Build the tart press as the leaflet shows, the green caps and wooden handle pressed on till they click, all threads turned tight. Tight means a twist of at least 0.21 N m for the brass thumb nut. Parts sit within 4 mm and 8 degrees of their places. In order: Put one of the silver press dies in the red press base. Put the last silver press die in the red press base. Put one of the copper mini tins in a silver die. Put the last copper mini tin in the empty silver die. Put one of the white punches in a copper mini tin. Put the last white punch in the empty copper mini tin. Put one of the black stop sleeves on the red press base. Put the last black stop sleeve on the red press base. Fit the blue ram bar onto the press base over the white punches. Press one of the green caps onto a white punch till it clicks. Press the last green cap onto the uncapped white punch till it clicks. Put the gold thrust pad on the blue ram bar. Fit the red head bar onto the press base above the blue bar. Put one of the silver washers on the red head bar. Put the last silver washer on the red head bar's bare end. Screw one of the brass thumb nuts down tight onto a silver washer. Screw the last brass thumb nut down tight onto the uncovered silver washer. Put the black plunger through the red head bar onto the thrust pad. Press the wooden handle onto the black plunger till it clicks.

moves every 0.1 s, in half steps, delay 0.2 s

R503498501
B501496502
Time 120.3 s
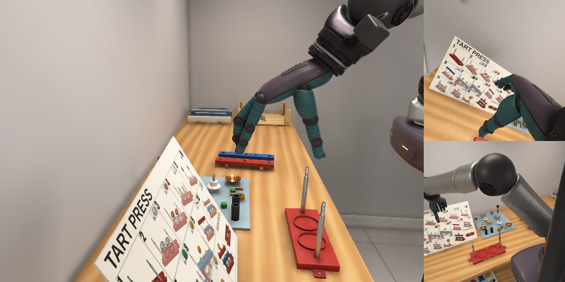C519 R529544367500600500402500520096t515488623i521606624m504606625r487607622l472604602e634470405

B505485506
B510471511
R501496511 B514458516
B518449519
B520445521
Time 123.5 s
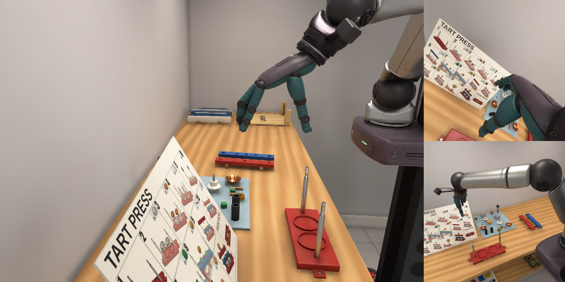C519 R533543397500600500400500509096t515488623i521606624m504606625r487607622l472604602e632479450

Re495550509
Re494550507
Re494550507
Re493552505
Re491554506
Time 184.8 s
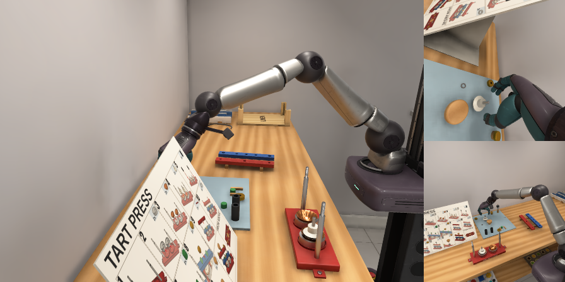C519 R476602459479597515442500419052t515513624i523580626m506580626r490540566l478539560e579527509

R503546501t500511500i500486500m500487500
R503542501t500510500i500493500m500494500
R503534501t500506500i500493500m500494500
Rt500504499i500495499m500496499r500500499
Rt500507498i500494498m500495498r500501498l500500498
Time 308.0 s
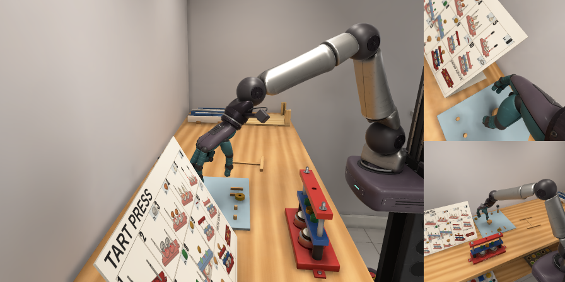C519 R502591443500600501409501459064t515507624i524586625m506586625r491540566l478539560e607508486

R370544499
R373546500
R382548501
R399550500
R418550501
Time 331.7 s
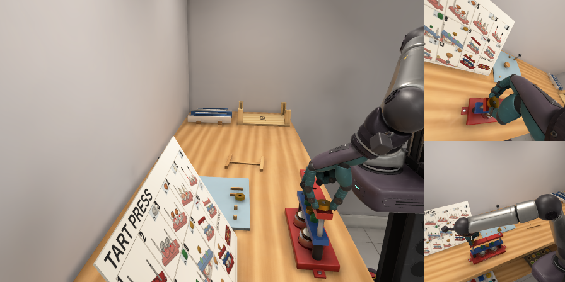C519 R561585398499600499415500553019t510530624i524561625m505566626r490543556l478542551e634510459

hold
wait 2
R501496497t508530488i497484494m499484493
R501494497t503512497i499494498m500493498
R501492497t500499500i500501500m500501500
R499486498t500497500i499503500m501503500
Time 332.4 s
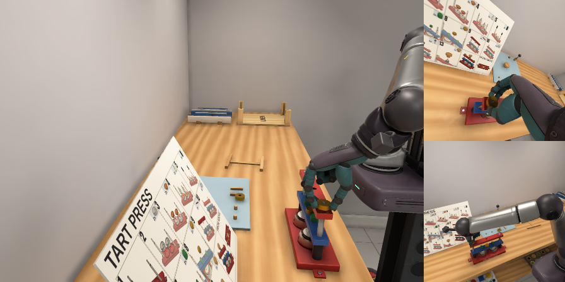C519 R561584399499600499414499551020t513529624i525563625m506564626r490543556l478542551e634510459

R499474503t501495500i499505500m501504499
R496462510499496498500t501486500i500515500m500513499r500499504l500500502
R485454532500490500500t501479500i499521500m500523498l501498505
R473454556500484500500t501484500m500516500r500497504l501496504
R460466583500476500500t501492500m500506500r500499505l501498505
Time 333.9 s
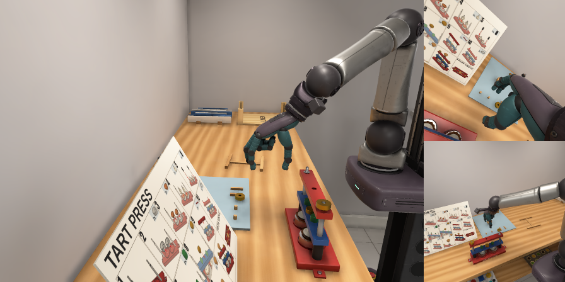C519 R537582443501600499400501507064t515507624i524586626m507586625r490540566l478539559e634498489

R449568603501470502500
R457584586500476500500
R466594570500480500500
R477594548501486502500
R488586533
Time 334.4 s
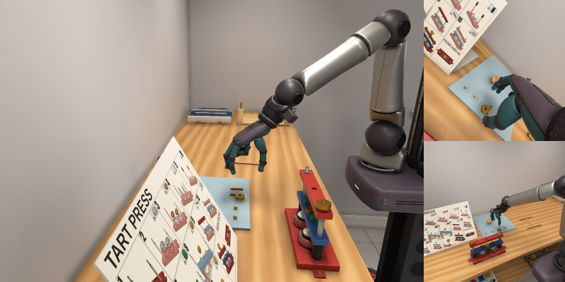C519 R526596462501600500401501487064t515507624i524586626m507586625r490540566l478539559e626499492

R494572517
R499554509500498500500
R502534504
hold
hold
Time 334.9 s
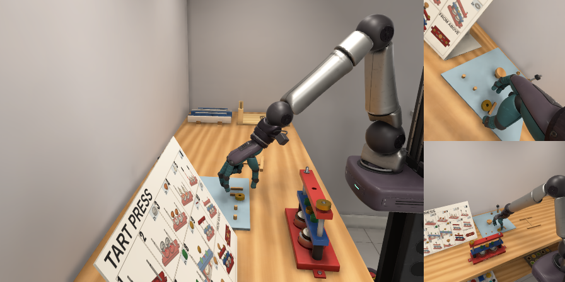C519 R524611466501600500401501484064t515507624i524586626m507586625r490540566l478539559e617502490

hold
hold
R502512504t500512500i500489500m500488500
R502526506499500503500
R502534506t500512500i500489500m500488500
R503530503t500510500i500487500m500487500
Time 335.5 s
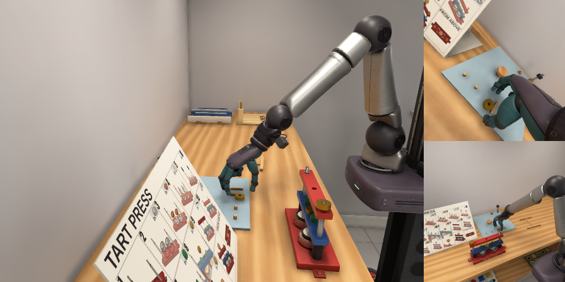C519 R524613467501600500401501483047t515516624i524578626m507577626r490540566l478539559e615503490

R503520503500500500500t500509500i500487500m500488500
Rt500509500i500493500m500494500
Rt500500499i499498499m500499499
Rt500505498i499497498m500496498r500500498l501500499
Rt501511497i499493498m499492497r500500497l501500497
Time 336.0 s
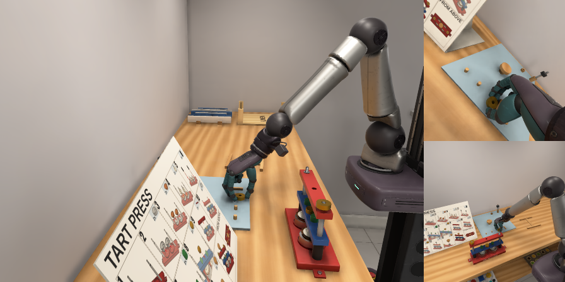C519 R525617467500600500401500483025t515526625i524565626m507566626r490540566l478539559e613504489

Rt501515496i499493498m499492497r500500497
R503486501t501516496i499493498m500492497r500500497l501500497
R506464500500498500500i499493498m500492497r500500497
R513436495500492500500t500510498i500495499m500494498r500500497l500500498
R527414487500484500500r500500497l500500498
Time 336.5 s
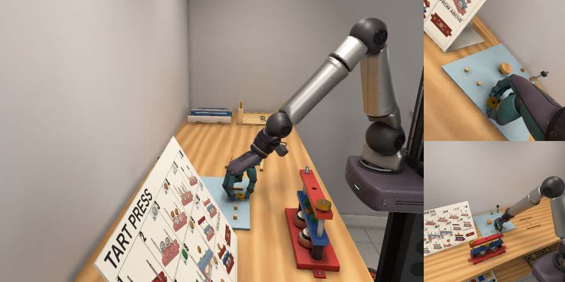C519 R525616467500600500401500483022t515527624i523563625m506564625r490540562l479539556e614503489

R543400478500474500500l500500498
R561396469500464500500t501513497i499495499m500493498r500501497l500501498
R573400462500458500500t502514496m500492497l500501498
R580408459500454500500t502516496i499493498m499491497
R582414458500452500500r500501499l500501499
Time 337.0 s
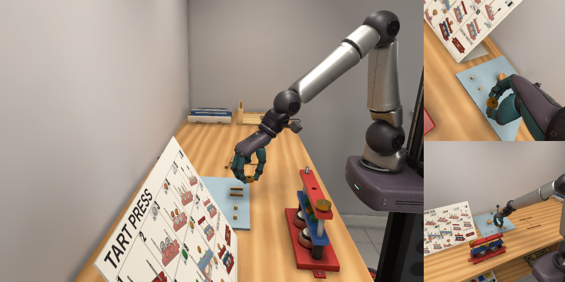C519 R533597462500600500406500465022t515527624i524563625m507564625r490541558l479540552e628498500

R584418457498450501500
R583420455498450501500l500501499
R583422455497450499500r499501499
R581428456499452498500
R578436459499452498500
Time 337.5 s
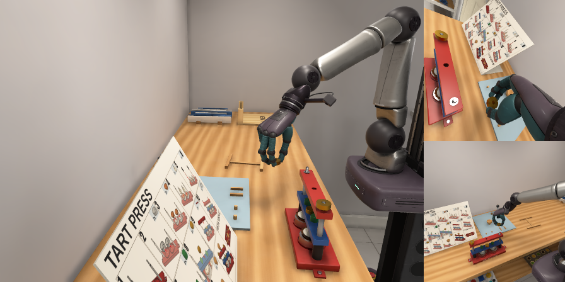C519 R548582454499600500421500438022t515527624i524562625m506564625r490542557l478541551e642496504

R573458462500458500500
R563488468500464500500
R547516477499474498500
R527534487499482498500
R513534495
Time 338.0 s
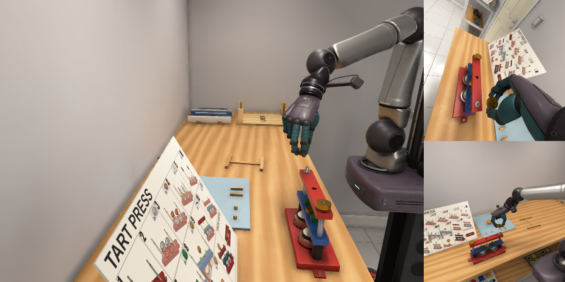C519 R564574445500600500445500417022t515527624i524562625m506564625r490542556l478542551e653496506

Rt501513497i498495498m500493497r500501499
Rt500510498i499496499m500494498
hold
hold
Rt501511497
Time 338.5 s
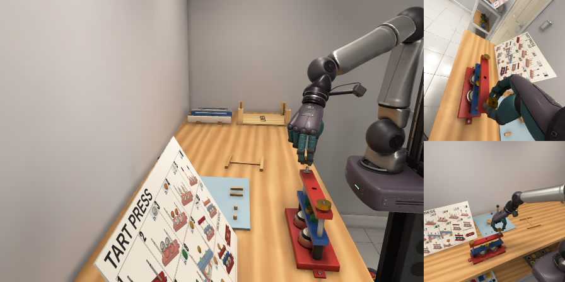C519 R566578444500600500448500415022t515526624i524563625m506564625r490543556l478542551e651496505

R503502501
R503506501
R503510501
R503512501
R501514502
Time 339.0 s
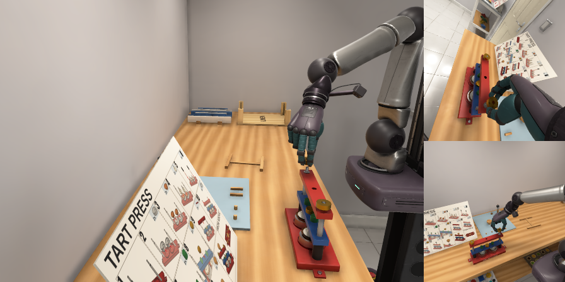C519 R566579444500600500448500415022t515527624i524563625m506564626r490543556l478542551e651496505

R501514502
R501514502
R501514502
R501512502
hold
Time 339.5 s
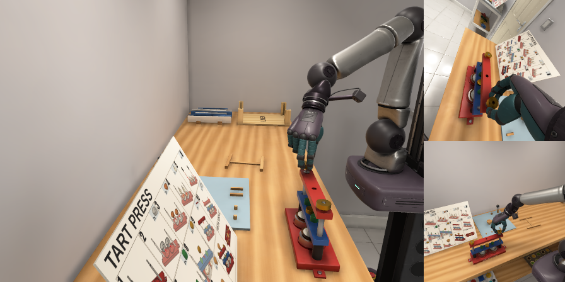C519 R566582444500600500448500415022t515526624i524563625m506564626r490543556l478542551e650496505

Rt501512497m500493497
Rt501514496i499495498
Rt501512497
Rt501511498i499497499m500495498
R500500500t501508499i499498500m500496499
R496498495t500502500i500499500m500499500
R494500490t500499500i500501500m500501500
R493500483t500498500i500504500m500504500
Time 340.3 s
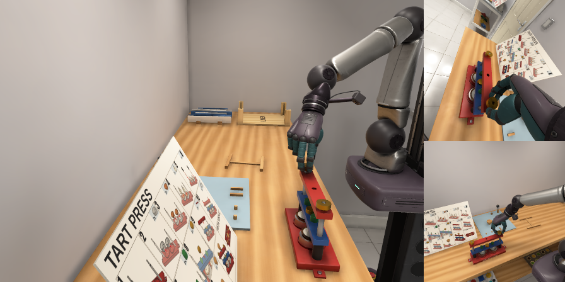C519 R566583444500600500448500415023t515525624i524562625m506563625r490543556l478542551e649496505

R493500477t500497499i500508500m500508500r500500501
R498500473t500493499i500513500m500513500r500499502l500499501
R500500468t500496499r500498506l501498505
R501500465i500507500r500499504
R497498467r500497504l501498504
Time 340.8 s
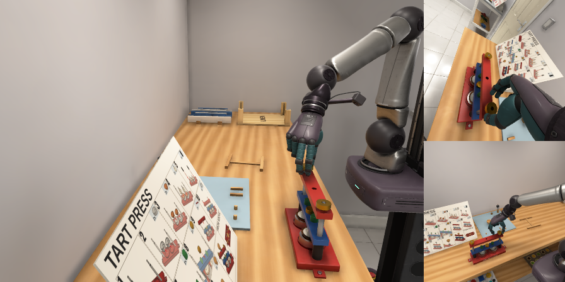C519 R565583440500600500448500415051t515509624i524575625m506576625r490542558l478540552e646496504

R488498466t501508500r500498504l500499504
R476498469t500511500l500500504
R464500480t498513500
R456500498t495512499r500501501
R463500521t493508499r500501501
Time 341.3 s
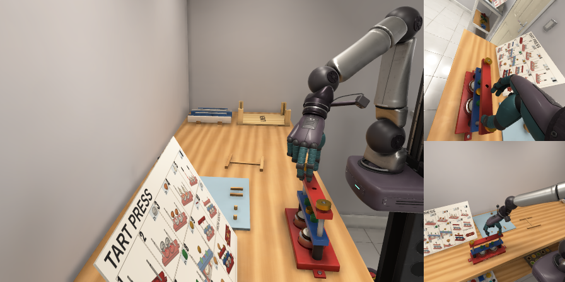C519 R563583433501600500448500415053t520510624i524577625m506577625r490539564l478539559e642496503

R479500539t493503500r500501501
R502498542t498500501r500500501
R518500540t499496501r500500501
R527500528t501493501
R534502519t502489501
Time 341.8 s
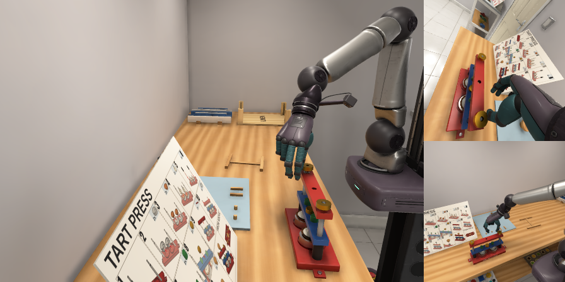C519 R558583438500600500448500415038t513524623i524577625m506577625r490540566l478539560e639496503

R533502506t505487502
R533502497t509487502
R529500486t512492501
R521498478t512499500
R512498471t510504500
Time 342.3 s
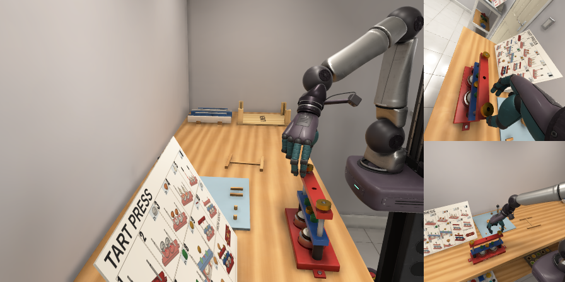C519 R562583441500600500448500414053t509509624i524577625m506577625r490540566l478539560e644496504

R503500466t506507500
R490500465t503510500
R479500470t499508500
R465498484t497508500
R461500501t495505500
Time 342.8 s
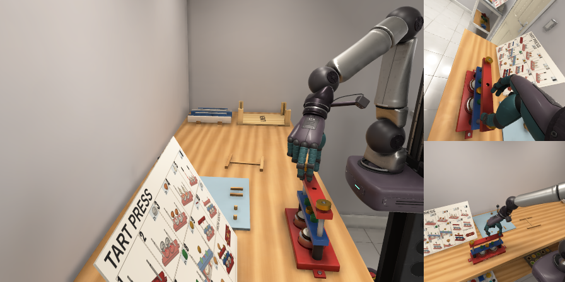C519 R564584434500600500448500415050t522512624i524577625m506577625r490540566l478539560e643496504

R468498522t494503500
R483500537t495500500
R502500542t496497500
R518500540t497495500
R529500529t498491501
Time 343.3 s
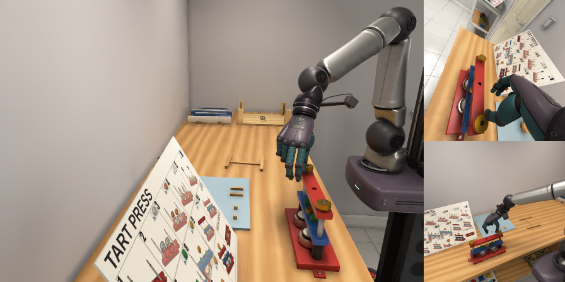C519 R557583437500600500448500415039t516524624i524577625m506577625r490540566l478539560e639496503

R534500519t501488501
R535502507t504486501
R533502497t508488501
R529500486t511493501
R521498478t511499501
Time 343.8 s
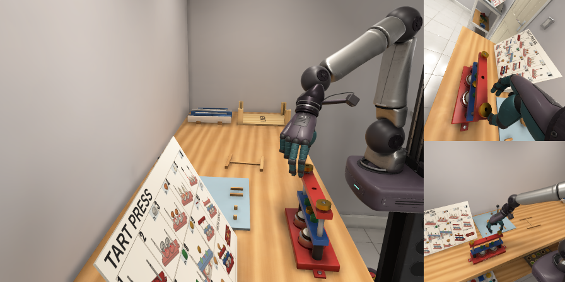C519 R562584441500600500448500415052t508511624i524577625m506577625r490540566l478539560e644496504

R512500471t509504501
R504500468t506508501
R490500465t503511500
R479498470t499512500
R466498481t497510499
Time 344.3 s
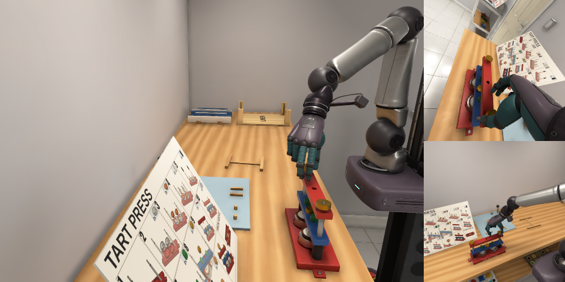C519 R564584435500600500448500415053t521510625i524577625m506577625r490540566l478539560e643496504

R461500499t495507499
R467500520t494504499
R483500537t496499500
R504498542t497496500
R520500537t499495501
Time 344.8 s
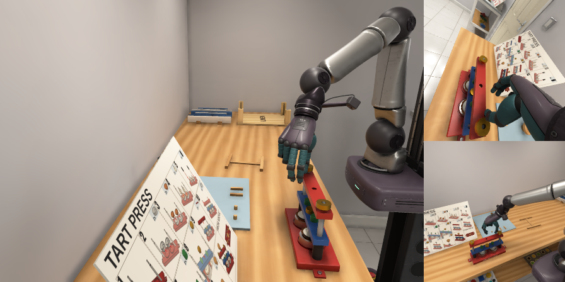C519 R557584435500600500448500415041t516521624i524577625m506577625r490540566l478539560e638496503

R529500529t500491501
R534502521t502488502
R535502507t505486502
R533502497t509486502
R529500486t512492501
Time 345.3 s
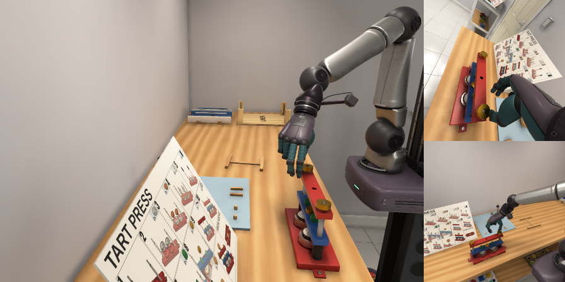C519 R560584441500600500448500415045t507517624i524577625m506577625r490540566l478539560e643496504

R521498478t512499500
R512500471t509504500
R509500470t505508500
R516500481t501509500
R523498499t498509500
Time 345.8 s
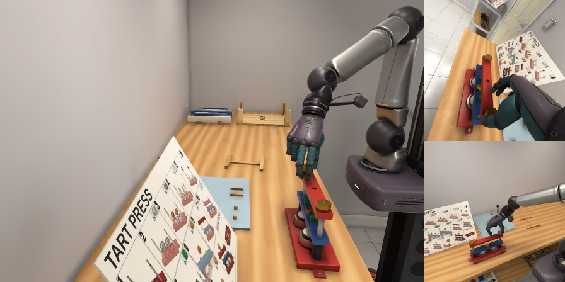C519 R565584437500600500448500415055t521508625i524577625m506577625r490540566l478539560e644496504

R515498537t496505500
R503498566t495502500
R494498561
R495500536
Rt499500500
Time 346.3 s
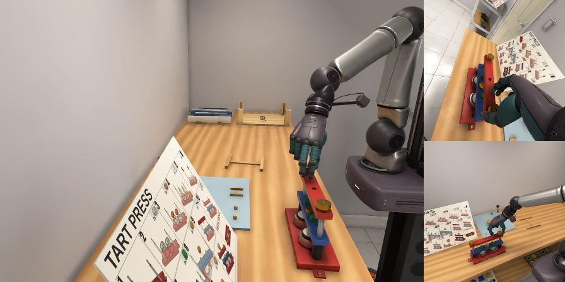C519 R566584442500600500448500415046t517516625i524577625m506577625r490540566l478539560e648496505

hold
hold
R499498498
R495498478
R493498455
R492498449
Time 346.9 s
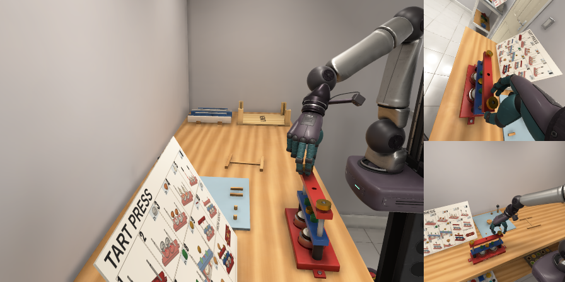C519 R566584444500600500448500415046t515516625i524577625m506577625r490540566l478539560e649496505

R494498453
R488498460t500507499
R477500466t499511499
R463500478t497513499
R455500497t495511499
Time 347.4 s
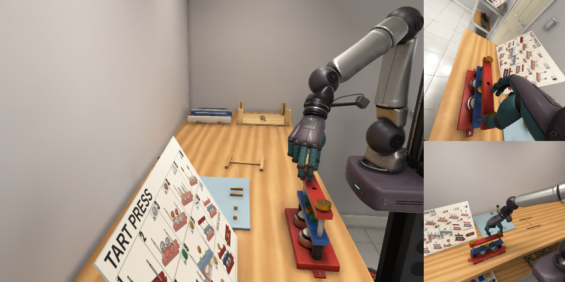C519 R564584435501600500448501415053t519509625i524577625m506577625r490540566l478539560e644496504

R463498520t494507499
R478498537t497500500
R501498540t500496501
R516500539t501495501
R527500530t501493501
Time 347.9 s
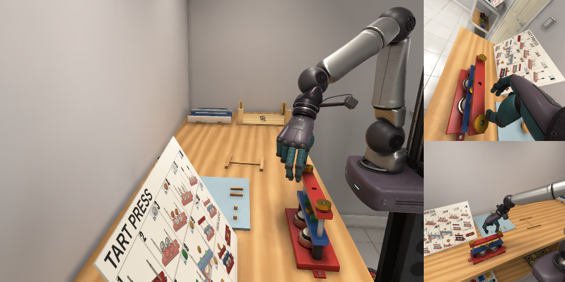C519 R557584437500600500448500415040t514523623i524577625m506577625r490540566l478539560e638496503

R532502521t503489501
R536500509t505487501
R533502497t508486501
R531500485t512491501
R521500478t512498501
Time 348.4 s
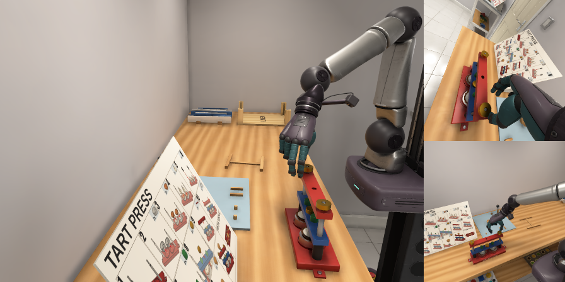C519 R561584441500600500448500415047t507515623i524577625m506577625r490540566l478539560e643496504

R513500473t510504501
R505500470t506508501
R493500468t501509500
R482498471t498509500
R466498481t496507500
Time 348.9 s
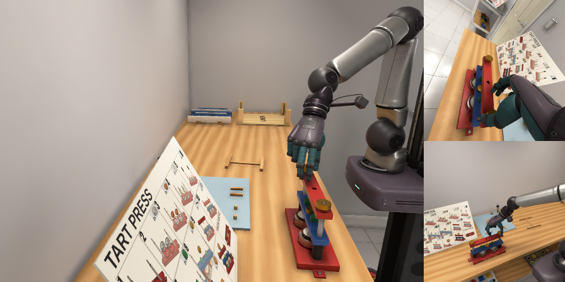C519 R564584436500600500448500415053t522510625i524577625m506577625r490540566l478539560e644496504

R460500497t495505500
R466500518t495503500
R480500536t495501499
R500498543t497498499
R517500541t497495500
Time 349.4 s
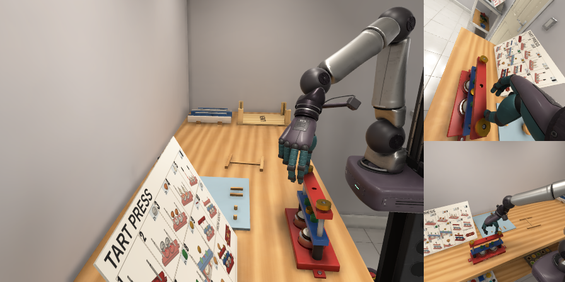C519 R557584435500600500448500415041t517522624i524577625m506577625r490540566l478539560e637496503

R528500532t498491501
R534502521t500488501
R535502507t503486502
R533502497t507487501
R529500486t511492501
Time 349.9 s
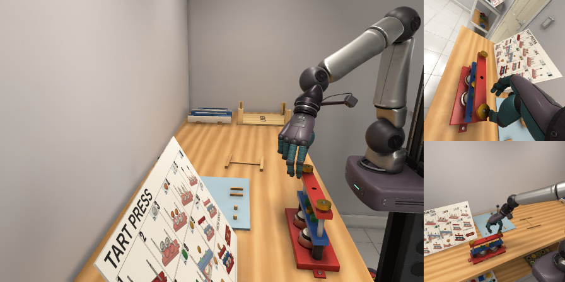C519 R560584441500600500448500415045t507517623i524577625m506577625r490540566l478539560e643496504

R522498480t511498501
R515498472t510504501
R507500469t507508500
R493500466t504511500
R481500469t501513500
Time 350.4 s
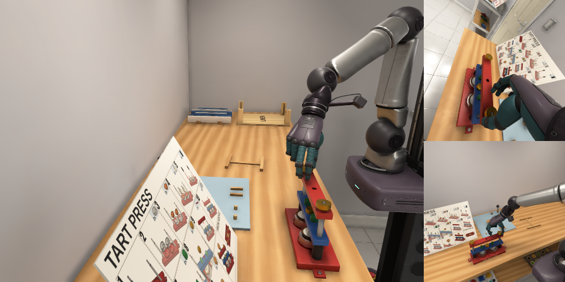C519 R564584438500600500448500415058t518505625i524577625m506577625r490540566l478539560e645496504

R466498481t498511500
R462500496t496508500
R468500517t495504500
R482500535t495501500
R500498541t497497500
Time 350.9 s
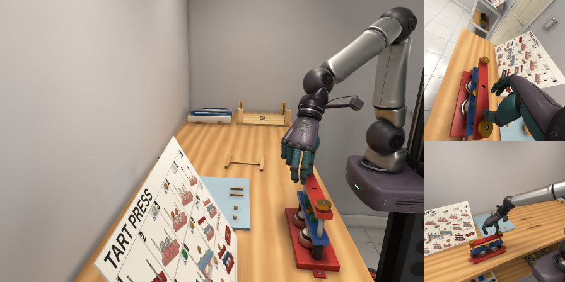C519 R558584434500600500448501415042t518520625i524577625m506577625r490540566l478539560e637496503

R517498541t497494500
R528500532t497490500
R534502521t500487501
R536502509t503485501
R536502503t507486501
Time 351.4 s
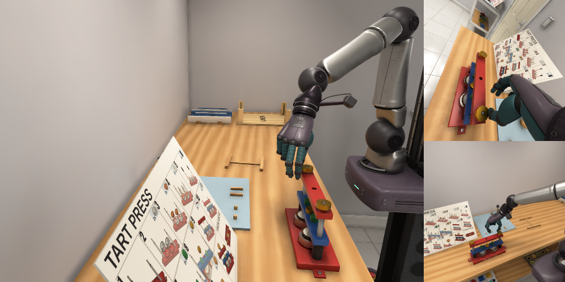C519 R559584440500600500448500415037t510525623i524577625m506577625r490540566l478539560e641496504

R533500512t511491501
R530498527t511498501
R520498528t507503501
R512498519t499506500
R506500509t497507500
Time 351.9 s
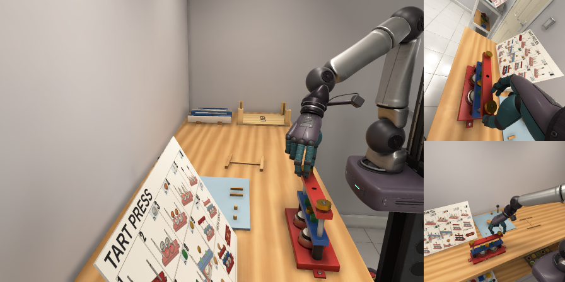C519 R565584443500600500448500415054t518509624i524577625m506577625r490540566l478539560e647496505

hold
hold
hold
R497498477
R493498455
R491498445
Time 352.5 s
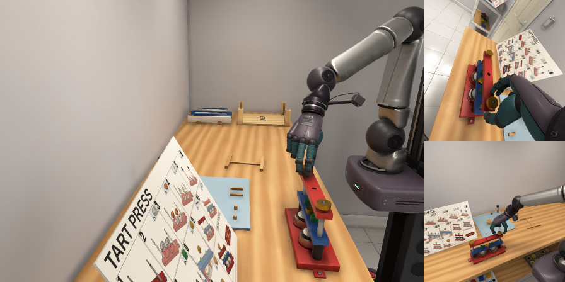C519 R566584444500600500448500415047t516516624i524577625m506577625r490540566l478539560e649496505

R492500454
R488498460t500507500
R477500466t498511499
R463498478t496512499
R455500497t495511499
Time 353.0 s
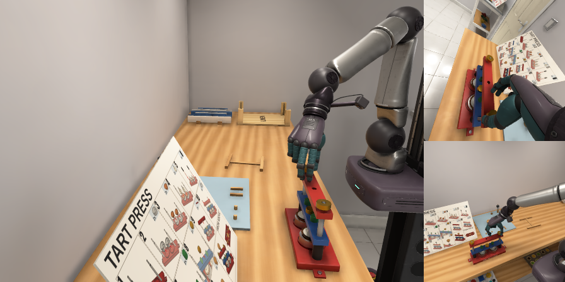C519 R564584435501600500448501415054t519509625i524577625m506577625r490540566l478539560e642496504

R463498520t493507499
R479500539t497501500
R500498543t500496500
R515498541t502495501
R517500541t502493501
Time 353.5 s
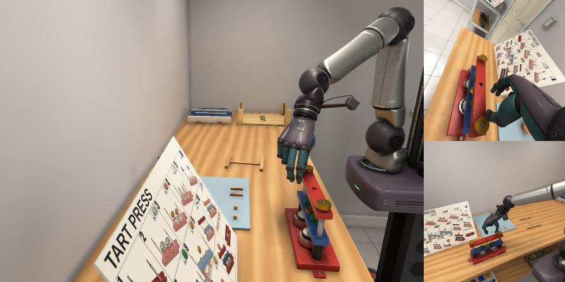C519 R557584436500600500448500415041t513522624i524577625m506577625r490540566l478539560e638496504

R517500543t503490501
R533502534t504489501
R552500522t505491501
R548500511t502498500
Rt499502500
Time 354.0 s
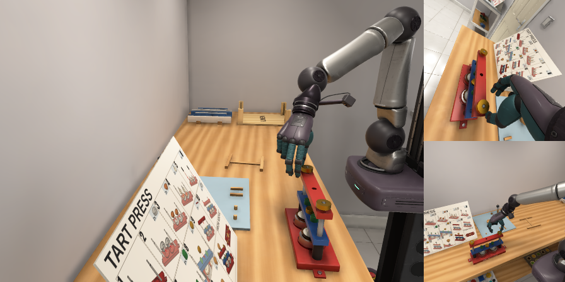C519 R560584443500600500448500415047t515516624i524577625m506577625r490540566l478539560e643496504

hold
Rt499503500
hold
Rt500501500
Rt500511500i500489500m500488500
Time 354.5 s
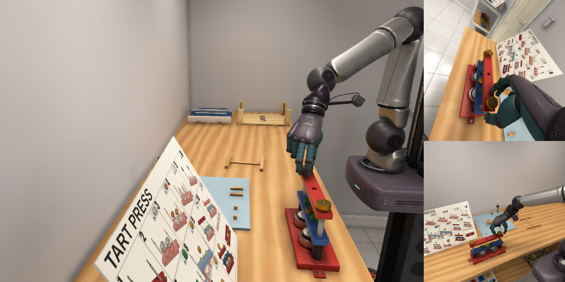C519 R566585444500600500448500415046t515516624i524577625m506577625r490540566l478539560e649496505

Rt500512500
Rt500511500i500488500m500488500
Rt500510500i500489500m500493500
Rt500498500i500495500m501500500
Rt501513496i499495498m500493497r500500499l501500499
Rt503528489i497490495m500486493r500500497l501500497
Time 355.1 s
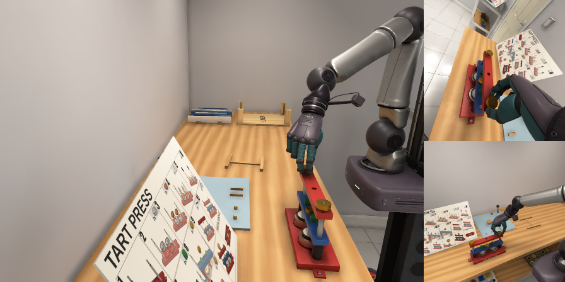C519 R566584444500600500448500415024t515527625i524564626m506566626r490540566l478539560e649496505

Rt503530488i497488495m499485493
R501498502500514500500t503526490i498489496m499487494r500500497l501500497
R501496502500538500500t502525491r500500497l501500498
R501498502500560500500l500500498
R501498502500572500500r500500497l500500498
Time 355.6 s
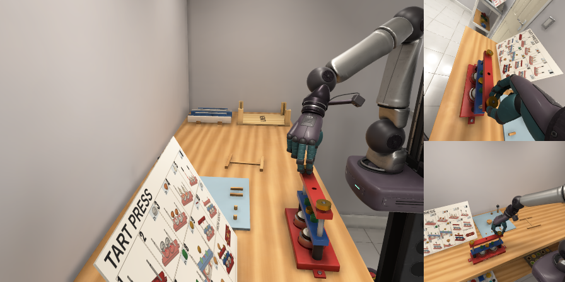C519 R566585445501600500445501417021t516529624i524564625m505565625r490540562l479539556e650496505

R501498502500574500500
R503498501498576501500i498488496r500501497l500501498
R503498501499576503500
R501498502501576502500t504531487i497485495m500484493r500501498l500501498
R501498502501574502500t505534485i497483494m500481492r500501498
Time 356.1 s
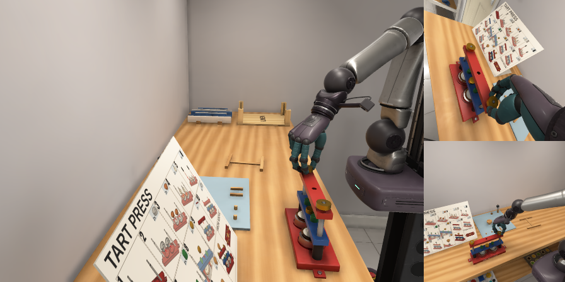C519 R566585444501600500412501453021t515529624i524564625m505565625r490540558l479540553e656496504

R502498504500576500500m500481491l500501499
R502498504500576500500i497482493r499501499l500501499
R502496504500576500500r499502499
R500496504501576502500
R500496504501576502500
